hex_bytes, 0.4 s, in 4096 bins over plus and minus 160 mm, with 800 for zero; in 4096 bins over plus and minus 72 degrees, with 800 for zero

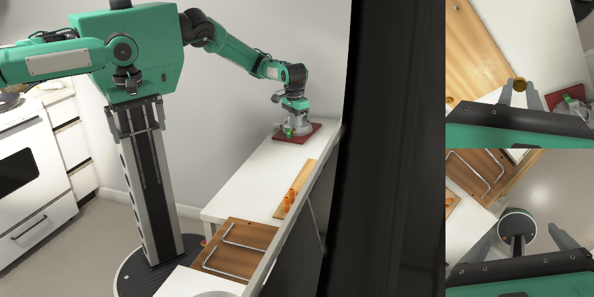R -250 354 878, 0 100 0, -88 0 -48, 110. L 213 574 1301, 0 100 0, -39 0 92, 25. Base. Camera 724, -5 43 90, 99 11 0

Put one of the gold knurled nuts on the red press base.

800800800800800800000628B8874C7FA7FE464FFF800800800
